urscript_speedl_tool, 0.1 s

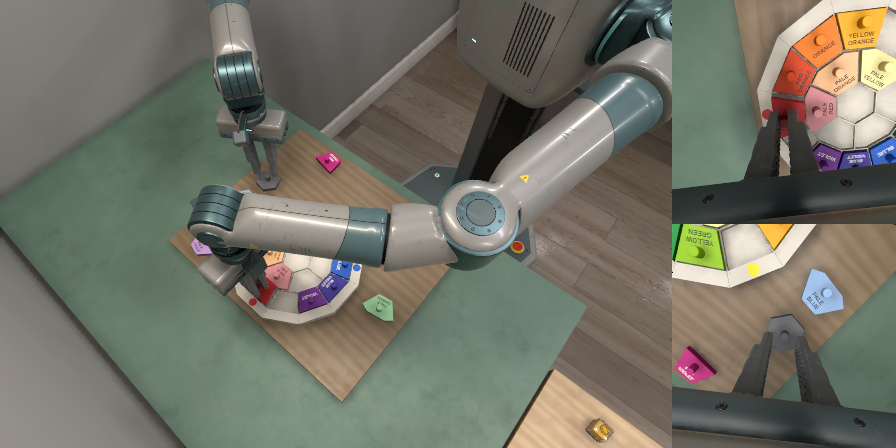R -182 750 575, 0 100 0, -99 0 17, 30. L -173 747 293, 1 100 0, 63 0 78, 10. Base. Camera 808, -3 87 50, 100 3 0

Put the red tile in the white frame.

speedl(in_tool([0.010, 0.006, 0.071, 0.00, 0.00, 0.00]), a=5) # right
rq_move(196) # right
speedl(in_tool([0.006, 0.007, 0.042, 0.00, 0.00, 0.00]), a=5) # left
rq_move(254) # left
set_base([0.000, 0.000, 0.00])
